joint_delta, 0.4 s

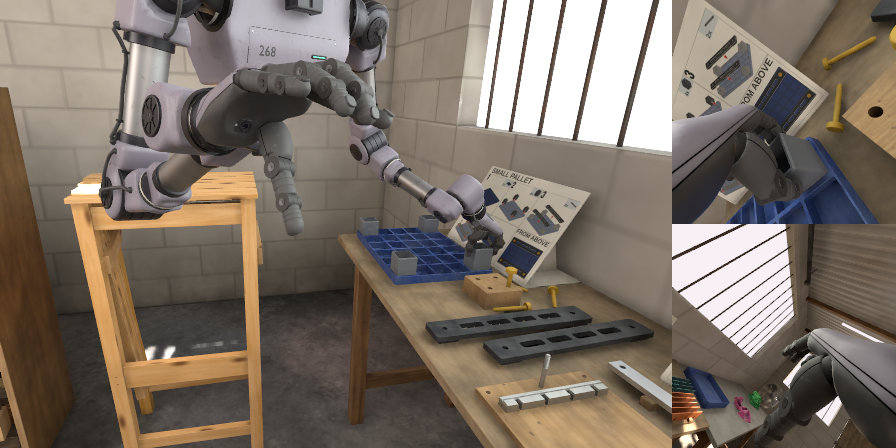R joints -15 10 136 0 -29 0, 484 -288 425, 83 -6 -56, 56 16 81, 96, tips 15 -12 123, 26 105 124, 5 106 125, -16 106 122, -40 102 103. L joints -24 27 94 -16 -70 68, 256 539 69, -28 16 -95, -53 -85 2, 50, tips 15 -13 124, 23 -78 125, 5 -78 125, -12 -43 56, -28 -40 51. Torso joints 643. Base. Camera 709 -500 482, -68 67 -31, 70 72 3

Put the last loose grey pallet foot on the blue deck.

R500501500500500501500t500500500i500500500m500500500r500500500l500500500 L510485468485525503485t502467492i499517497m500516495r500500500l500500500 B500500500
